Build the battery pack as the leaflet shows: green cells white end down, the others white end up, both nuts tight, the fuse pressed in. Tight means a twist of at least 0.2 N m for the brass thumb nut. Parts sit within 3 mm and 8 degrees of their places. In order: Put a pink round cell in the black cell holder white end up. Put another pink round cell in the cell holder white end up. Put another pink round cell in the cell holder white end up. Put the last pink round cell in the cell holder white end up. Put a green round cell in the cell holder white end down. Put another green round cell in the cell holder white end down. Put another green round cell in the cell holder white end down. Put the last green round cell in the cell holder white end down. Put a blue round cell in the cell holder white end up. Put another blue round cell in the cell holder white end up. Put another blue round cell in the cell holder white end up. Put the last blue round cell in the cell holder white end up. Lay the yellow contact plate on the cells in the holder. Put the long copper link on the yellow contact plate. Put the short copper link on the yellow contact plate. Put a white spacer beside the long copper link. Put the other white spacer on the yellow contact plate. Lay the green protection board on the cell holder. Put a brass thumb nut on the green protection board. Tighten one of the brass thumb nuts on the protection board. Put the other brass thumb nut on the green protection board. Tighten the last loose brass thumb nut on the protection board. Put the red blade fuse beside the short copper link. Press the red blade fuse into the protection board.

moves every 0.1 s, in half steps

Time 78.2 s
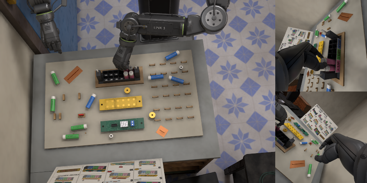C571 R408787398506597476522475406013t513521605i513558605m505537563r492534555l482533550e391770501 L467816389519596481566502575006t514475605i513449606m506462553r492464547l482465543e550767411

L502510502
L502510502
L502512502
L502512502
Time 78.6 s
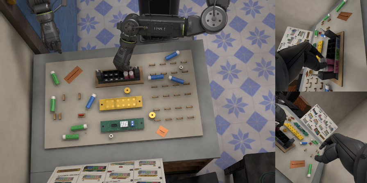C571 R408787398506597476522475406013t513521605i513558605m505537563r492534555l482533550e391770501 L467818389519596481566502575006t514475605i513449606m506462553r492464547l482465543e550768412

L502512502
L502510502e498518508
hold
hold
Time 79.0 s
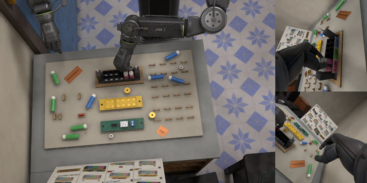C571 R408787398506597476522475405013t513521605i513558605m505537563r492534555l482533550e391770501 L467820389519596481566502575006t514475605i513449606m506462553r492464547l482465543e550770413

hold
hold
Re505514495
Re514534490
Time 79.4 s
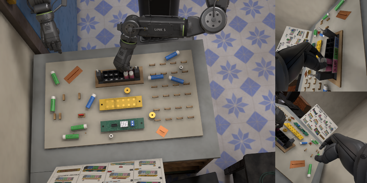C571 R408787398506597476522475406013t513521605i513558605m505537563r492534555l482533550e391770501 L467820389519596481566502575006t514475604i513449606m506462553r492464547l482465543e551771413

Re523552484
Re528558479
hold
hold
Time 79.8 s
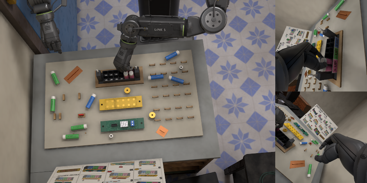C571 R408787398506597476522475406013t513521605i513558605m505537563r492534555l482533550e395779498 L467820389519596481566502575006t514475604i513449606m506462553r492464547l482465543e551771413

hold
L502500502
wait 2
Lt500494499i501506498
Lt500499500i500501500
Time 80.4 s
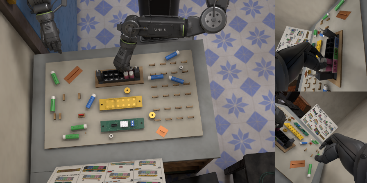C571 R408787398506597476522475406013t513521605i513558605m505537563r492534555l482533550e395779498 L467820389519596481566502575007t514475605i513449605m506462553r492464547l482465543e550771413

Lt500501500i500499500
Lt500501500i500498500
Lt500502500i500498500
Lt500502500i500498500
hold
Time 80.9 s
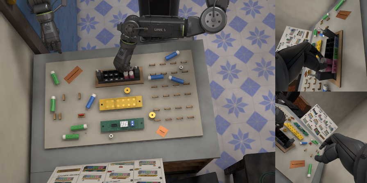C571 R408787398506597476522475406013t513521605i513558605m505537563r492534555l482533550e395779498 L467821389519596481566502575011t513478605i513445606m506462553r492464547l482465543e550771413

hold
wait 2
R502500498498500502500 L502494502
R505506487496500501500 L502480502
R508514471489502502500 L506460501500502502500i500499500m500500501r500500501l500500501
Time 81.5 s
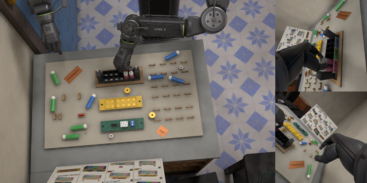C571 R408787397505597475522475406013t513521605i513558605m505537563r492534555l482533550e395779498 L467820389519596481566502575012t513478605i513445606m506462553r492464547l482465543e551771413

R509522451483502505500 L513436496499506506500t500499500m500501504r500501503l500500502
R513532431478504508500 L531424488500512510500m500500505l500502504e551458477
R517542410475504514500 L558422473501518516500m500500505r500500503l500501503e593440473
R522548394474506519500e514542429 L585432459500522522500m499499503r500499503l501502503e628444482
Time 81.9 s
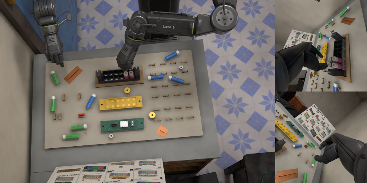C571 R409793386502594465521466408014t513521605i513558605m505537563r492534555l482533550e396783492 L471809387513597479570506571011t513477605i513444606m506463557r492465550l482466546e558765410

R524552385477506524500e521548412 L606448449501526527500t499500500m499500502l501501502e652468505
R525554379482508529500e532552398 L612466446501526527500m500500502r500500502l501501502e650488523
R526556377490508533500e540550386 L606484449502522523500m500500502
R526554377498510534500 L588496456501516516500l500500502
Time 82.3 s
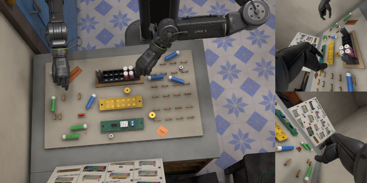C571 R413803363484589457523461411014t513521605i513558605m505537563r492534555l482533550e400790476 L489802377494598479578517560011t513477605i513444606m505462560r492464553l483467549e582760412

R526554377507514536500 L561510471502510511500m500500501r500501501
R526550377514518535500 L538516483m500500501
R525548379522520535500 L520514494499502504500
R525546381526522534500 L511506498500500502500r500501501
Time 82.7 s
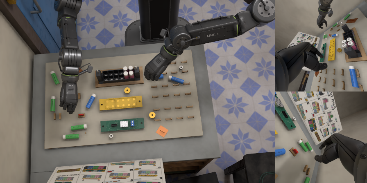C571 R415813343463587468521474406014t513521605i513558605m505537563r492534555l482533550e410796454 L495804374490598480579520557011t513477605i513444606m505462561r492465554l482467550e591761415

R525546383531524530500 Lm500501501
R525546391532524526500
R522542406528524522500 Lr500500501
R520538427523520517500
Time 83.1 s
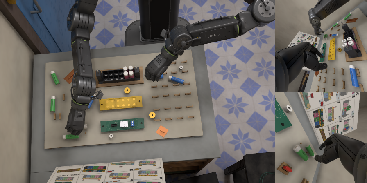C571 R418820327449585487511491401014t513521605i513558605m505537563r492534555l482533550e425792430 L495804374490598480579520558011t513477605i513444606m505463562r492466555l482467550e591761415

R513532452516514511500
R509524473511508506500 L499498504
R506514489
hold
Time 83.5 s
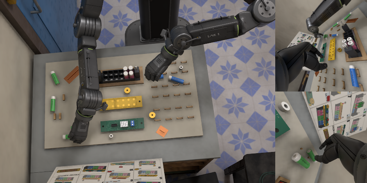C571 R419825321445583497505500400014t513521605i513558605m505537563r492534555l482533550e433787420 L495804374490597480579520557011t513477605i513444606m505463562r492466555l482467550e591761415

hold
R502500502
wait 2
R499510504
R499520504
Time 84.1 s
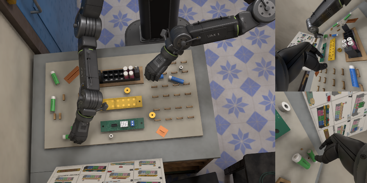C571 R419826321445583497505500400014t513521605i513558605m505537563r492534555l482533550e434787420 L495804374490598480579520557011t513477605i513444606m505463562r492466555l482467550e591761415

R499532504500498500500
R501538504
R502536502
R502528502
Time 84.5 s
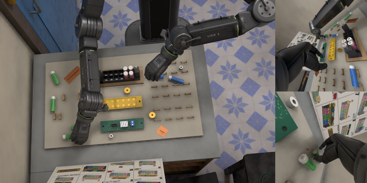C571 R419832321445583497505500400014t513521605i513558605m505537563r492534555l482533550e435788420 L495804374490598480579520557011t513477605i513444606m505463562r492466555l482467550e591761415

R502516502
hold
hold
hold
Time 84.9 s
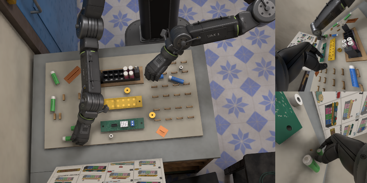C571 R419834321445583497506500400013t512521604i513558605m505537563r492534555l482533550e436788420 L495804374490597480579520557011t513477605i513444606m505463562r492466555l482467550e591761415

Rt500503500i500499500
Rt500505500i500496500
hold
Rt500505500i500496500
Rt500505500i500496500
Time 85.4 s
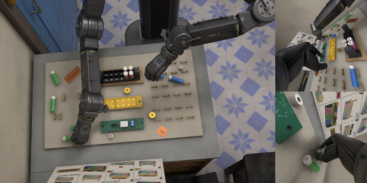C571 R419834321445583497506500400008t512526605i513555605m505537563r492534555l482533550e436788420 L495804374490598480579520557011t513477605i513444606m505463562r492466555l482467550e591761415

Rt501505500i501496500
R499498504t501503499i500498499m500500499
Rm500500498r500500499l500500499
Rr500500498l500500498
R502494502m500500498
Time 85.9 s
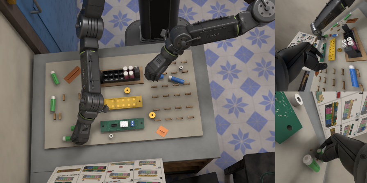C571 R419834321445583497506500400006t512527604i513554605m505537561r492534555l482533550e436788420 L495804374490598480579520557011t513477605i513444606m505463562r492466555l482467550e591761415

R502488502i500497500
R502478502
R501470504
R502464502
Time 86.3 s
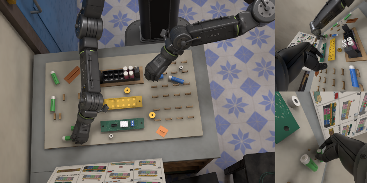C571 R419832321445583497506500400007t512526604i513554606m505537560r492534553l482533548e435788420 L495804374490598480579520557011t513477605i513444606m505463562r492466555l482467550e591761415

R499466504
R500470502
R500478502
R502486502
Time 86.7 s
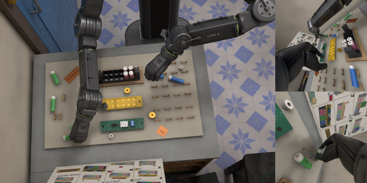C571 R419828321445583497506500400007t513526604i513554606m505537560r492534553l482533548e434787420 L495804374490598480579520557011t513477605i513444606m505463562r492466555l482467550e591761415

hold
hold
hold
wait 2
R502496502
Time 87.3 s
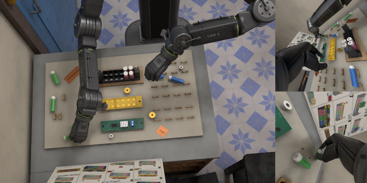C571 R419827321445583497505500400007t513526604i513554606m505537560r492534553l482533548e434787420 L495804374490598480579520557011t513477605i513444606m505463562r492466555l482467550e591761415

hold
hold
Rt499506499i501493498m500500499r500500498l501500499
R501494504t500508498i502491497m500500497l501501498
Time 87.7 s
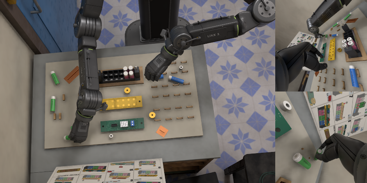C571 R419826321445583497505500400006t513526604i513554606m505537560r492534553l482533548e434787420 L495804374490598480579520557011t513477605i513444606m505463562r492466555l482467550e591761415

R501482504r500500498
R503466507498500498500t500509497i501491497m500500497r500500498l500500498
R512450521495496493500i501492498m500500497r500500498l500500498
R525440541491494484500r500500498
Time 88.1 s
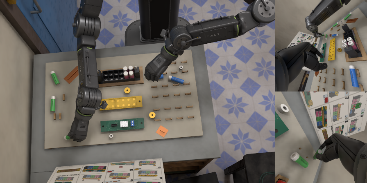C571 R419823321445584497506500400006t512527604i513553605m505537556r492534551l482534546e432788421 L495804374490598480579520557011t513477605i513444606m505463562r492466555l482467550e591761415

R540440567489492473500t501510497i501491497m500500498r500500498l500501498
R551444585486492465500t502512497i502488497m500501498
R558454599488492459500t502513496i502486495r499501498
R562462604489494453500t502516495i502485495l500501499
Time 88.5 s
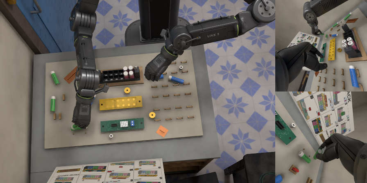C571 R428813333462591487510490401005t512527604i514553605m505538553r492534548l482534544e427795433 L495804374490598480579520557011t513477605i513444606m505463562r492466555l482467550e591761415

R564468604493496450500t502517494i502483494
R562470602498498447500t503519493i503482493r500501499 L502500502
R562472602502498447500e475520568
R562474602504498446500r500501499e449502565
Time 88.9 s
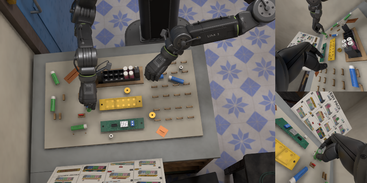C571 R437809348486598483508484402005t511528604i514552605m505538553r491535547l482535543e425802446 L495804374490598480579520557011t513477605i513444606m505463562r492466555l482467550e591761415

R564474602508498447500e427484561
R564474602512498447500e420474558
R566474602516496450500e419462552
R566476600519496455500e420454546
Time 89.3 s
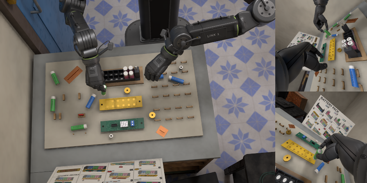C571 R448805364515598486505485401005t511528604i515552605m505538553r491536547l482535543e412798456 L495805374490598480579520557011t513477605i513444606m505463562r492466555l482467550e591761415

R563480594520494461500e426448537
R557482584518494469500t504519493e436448526
R544490566517494477500e452458517
R532496547e468470510
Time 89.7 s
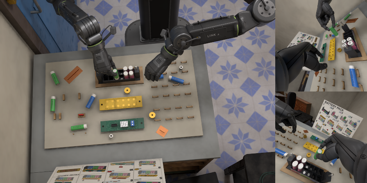C571 R459802379535594496505494400005t511528604i515552605m505538553r491536547l482535543e401791462 L495804374490598480579520557011t513477605i513444606m505463562r492466555l482467550e591761415

R519500528508498491500e483482505
Rt505516495i501484494
Rt504510497i499490496m500500499
Rt504508498i499492497
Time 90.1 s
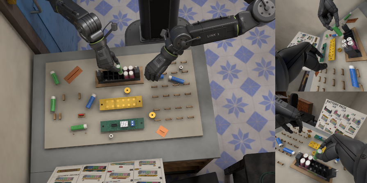C571 R462802383539592500506498400005t513528604i514552605m505538553r491536547l482535543e399788463 L495804374490598480579520557011t513477605i513444606m505463562r492466555l482467550e591761415

hold
Rt500509498i501492498
hold
hold
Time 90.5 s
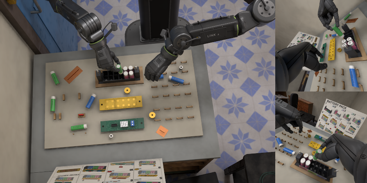C571 R462802384540592501506498400006t514527605i513553605m505538552r491536547l482535543e399788463 L495805374490598480579520557011t513477605i513444606m505463562r492466555l482467550e591761415

R502500502499500504500e495494495
R502502502497500507500e489488492
R502504500496500509500e488484489
R502506500496500509500
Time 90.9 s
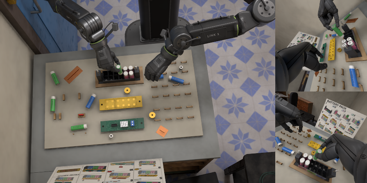C571 R462802383537593500506497400006t514527605i513553605m505538552r491536547l482535543e398787462 L495805374490598480579520557011t513477605i513444606m505463562r492466555l482467550e591761415

R502514502497500507500e494492497
R501524504
R501534504t499508497i501491497m500500501
R502540502
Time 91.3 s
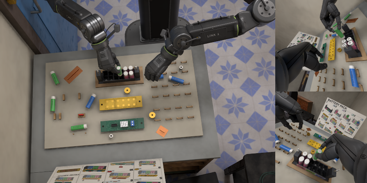C571 R462806383534594498506496400006t514527605i513553605m505538552r491536547l482535543e397786462 L495805374490598480579520557011t513477605i513444606m505463562r492466555l482467550e591761415

R502538502
R502532502
R502522502
R502514502
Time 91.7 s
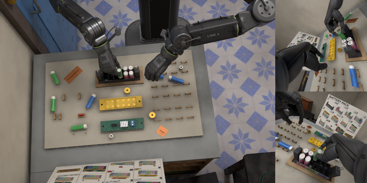C571 R462812383534594498506496400006t513527604i513553605m505538553r491536547l482535543e398788464 L495804374490598480579520557011t513477605i513444606m505463562r492466555l482467550e591761415

hold
hold
hold
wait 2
R505500505
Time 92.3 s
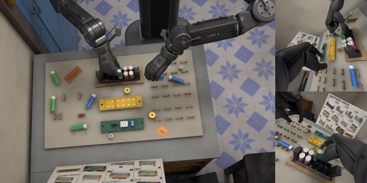C571 R462813383534594498506496400006t513527604i513553605m505538553r491536547l482535543e398788465 L495804374490598480579520557011t513477605i513444606m505463562r492466555l482467550e591761415

R505502507
hold
R501504504
R502506502
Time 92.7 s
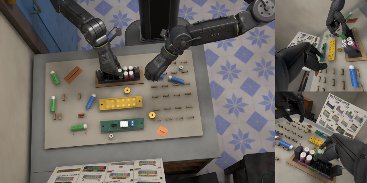C571 R462813384534594498506496400006t513527604i513553605m505538553r491536547l482535543e398788465 L495804374490598480579520557011t513477605i513444606m505463562r492466555l482467550e591761415

R502508500
R502508500502500500500
R502510500
R502510502
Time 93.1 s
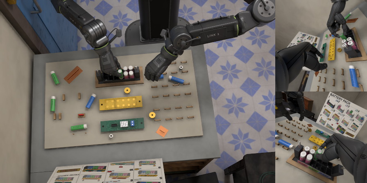C571 R462815384534594499506497400006t513527604i513553605m505538553r491536547l482535543e399789465 L495804374490598480579520557011t513477605i513444606m505463562r492466555l482467550e591761415

R500510502502500498500
R500510502
R500512500
R500512500
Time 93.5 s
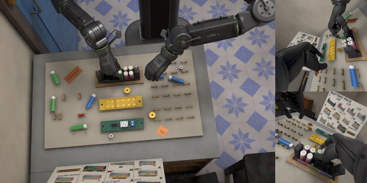C571 R462817384534594500506498400006t512527604i513553605m505538553r491536547l482535543e399789466 L495804374490598480579520557011t513477605i513444606m505463562r492466555l482467550e591761415

R502512500502500500500
R502510500
R502510500502500498500
R502512500
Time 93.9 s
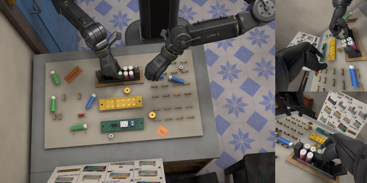C571 R462819383535594501506499400006t512527604i513553605m505538553r491536547l482535543e400790466 L495804374490598480579520557011t513477605i513444606m505463562r492466555l482467550e591761415

R502510502
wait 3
Rt500504499i501496499
Rt500499500i500499500
Ri500501500
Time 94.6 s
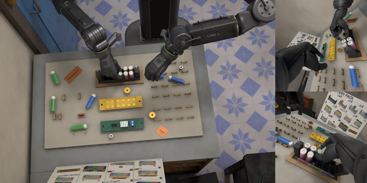C571 R462821383535594502506499400007t512526604i513554605m505538553r491536547l482535543e400790466 L495804374490598480579520557011t513477605i513444606m505463562r492466555l482467550e591761415

Rt500498500i500502500
hold
hold
R502490502t500499500m500500501r500500501l500500501
R502478502t500498500m500499504r500500503l500498502
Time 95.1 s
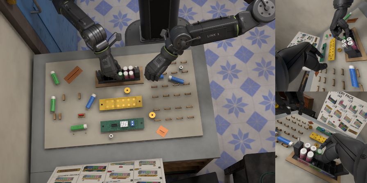C571 R462821383535594502506499400010t512524604i513555605m505538553r491536547l482535543e400790466 L495804374490598480579520557011t513477605i513444606m505463562r492466555l482467550e591761415

R495464505496500501500m500500505r500497504l501497503
R484454511487502504500m500499503r500498505l500499503
R463450521478504510500m500498504r500499503l500500502
R445452534467502514500m500499504r500500502l500500502
